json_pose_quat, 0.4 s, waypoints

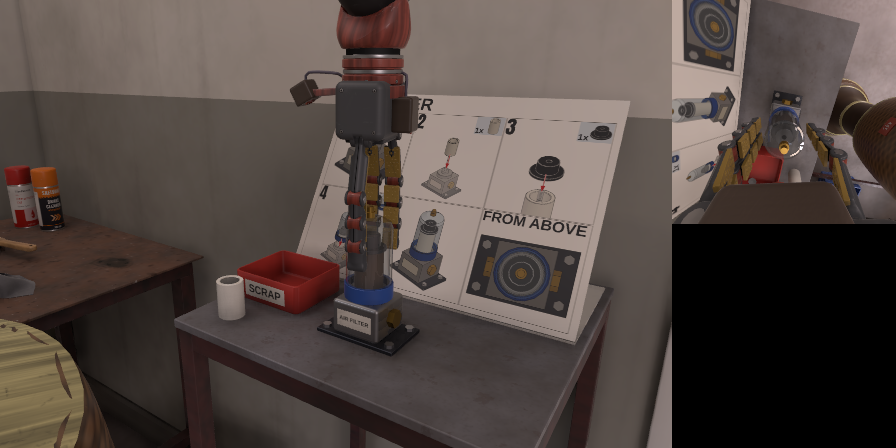R 505 120 114, 0 0 -100, -83 -55 0, 72. Camera 154 -320 305, 54 79 -29, 82 -57 0
{"arm": {"position": [0.505, 0.120, 0.114], "rotation": [0.000, 0.881, -0.473, -0.001], "gripper": 0.072}}

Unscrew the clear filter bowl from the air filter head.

{"arm": {"position": [0.505, 0.120, 0.111], "rotation": [-0.001, 0.870, -0.492, -0.001]}}
